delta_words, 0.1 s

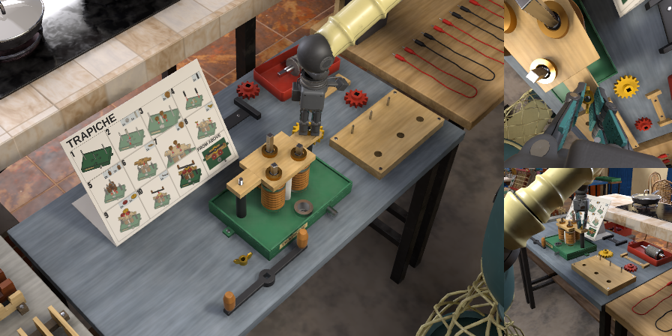R 144 1247 1233, 0 100 0, 7 0 100, 18. Base. Camera 1407, 0 75 66, 100 0 0

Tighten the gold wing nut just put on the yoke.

R right 0 tipaway 0 open 40 B500500500
